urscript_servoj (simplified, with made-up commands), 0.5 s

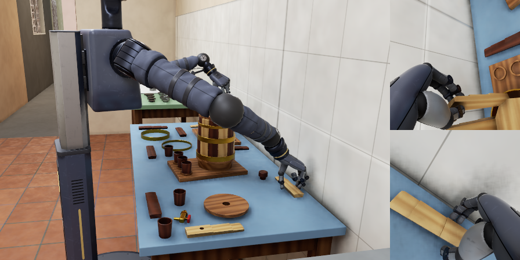R joints 56 53 -85 81 35 -44 68, 602 -359 23, 0 0 -100, 97 -24 0, 47, tips 15 16 125, 24 78 125, 7 78 125, -10 41 66, -22 39 60. L joints 58 42 -40 69 81 -70 -71, 680 307 229, 37 13 -92, -26 96 3, 5, tips 15 -34 124, 24 -55 125, 5 -54 125, -10 -43 55, -22 -42 50. Torso joints 732. Base. Camera -213 -1278 559, 40 87 -27, 91 -41 2
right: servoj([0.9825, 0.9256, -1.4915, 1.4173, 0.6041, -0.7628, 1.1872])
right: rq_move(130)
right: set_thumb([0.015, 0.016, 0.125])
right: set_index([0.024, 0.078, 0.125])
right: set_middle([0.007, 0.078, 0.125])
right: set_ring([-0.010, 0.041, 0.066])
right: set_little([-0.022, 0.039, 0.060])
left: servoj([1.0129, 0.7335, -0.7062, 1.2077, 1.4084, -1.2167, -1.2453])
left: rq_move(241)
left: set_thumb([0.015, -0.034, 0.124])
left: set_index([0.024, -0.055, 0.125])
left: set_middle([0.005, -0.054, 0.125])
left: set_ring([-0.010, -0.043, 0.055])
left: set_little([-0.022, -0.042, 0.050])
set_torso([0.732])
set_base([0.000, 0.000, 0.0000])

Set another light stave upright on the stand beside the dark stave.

right: servoj([0.9720, 0.9157, -1.4908, 1.4003, 0.5951, -0.7516, 1.1917])
right: set_middle([0.007, 0.078, 0.126])
right: set_little([-0.021, 0.039, 0.060])
left: servoj([0.9915, 0.7254, -0.7082, 1.1985, 1.4024, -1.1948, -1.2587])
left: rq_move(255)
left: set_thumb([0.015, -0.054, 0.116])
left: set_index([0.022, -0.047, 0.122])
left: set_middle([0.005, -0.042, 0.119])
left: set_ring([-0.010, -0.043, 0.056])
left: set_little([-0.022, -0.041, 0.051])
set_base([0.000, 0.000, -0.0004])
